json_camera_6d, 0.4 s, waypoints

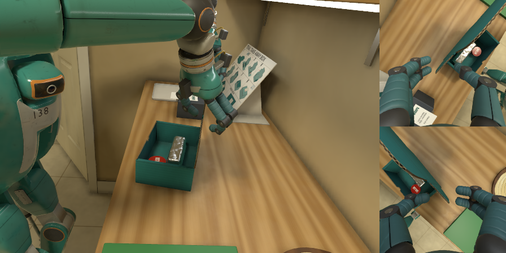R 35 -11 556, 14 67 73, 72 44 -54, 45, tips 0 -32 130, 12 30 131, -12 30 130. L 63 -151 801, 6 99 8, -84 10 -53, 44, tips 0 31 145, 12 -30 147, -12 -30 147. Base. Camera 466, 11 -88 -46
{"right": {"position": [0.035, -0.011, 0.556], "rotation": [0.681, -0.602, 0.416, 0.718, 0.438, -0.542], "gripper": 0.045, "thumb": [0.000, -0.032, 0.130], "index": [0.012, 0.030, 0.131], "middle": [-0.012, 0.030, 0.130]}, "left": {"position": [0.063, -0.151, 0.801], "rotation": [0.538, 0.038, -0.842, -0.841, 0.099, -0.532], "gripper": 0.044, "thumb": [0.000, 0.031, 0.145], "index": [0.012, -0.030, 0.147], "middle": [-0.012, -0.030, 0.147]}, "base": [0.000, 0.000, 0.000]}

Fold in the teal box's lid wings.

{"right": {"position": [0.034, -0.003, 0.567], "rotation": [0.695, -0.595, 0.404, 0.704, 0.450, -0.549], "gripper": 0.045, "thumb": [0.000, -0.032, 0.130], "index": [0.012, 0.031, 0.131], "middle": [-0.012, 0.030, 0.131]}, "left": {"position": [0.061, -0.137, 0.802], "rotation": [0.553, 0.042, -0.832, -0.831, 0.106, -0.546], "gripper": 0.044, "thumb": [0.000, 0.032, 0.145], "index": [0.012, -0.031, 0.147], "middle": [-0.012, -0.030, 0.147]}, "base": [0.000, 0.000, 0.000]}
